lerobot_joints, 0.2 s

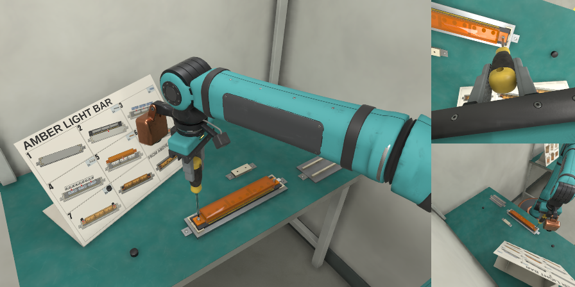R joints -13 -14 109 -1 85 -10, 500 99 203, 0 -1 -100, -39 92 -1, 31. Camera 26 399 732, 62 -47 -63, -61 -79 -1
{"j1.pos": -13.0, "j2.pos": -14.1, "j3.pos": 108.8, "j4.pos": -0.5, "j5.pos": 85.3, "j6.pos": -10.1, "grip.pos": 28}

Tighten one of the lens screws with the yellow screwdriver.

{"j1.pos": -12.9, "j2.pos": -14.1, "j3.pos": 108.8, "j4.pos": -0.2, "j5.pos": 85.5, "j6.pos": -43.7, "grip.pos": 20}
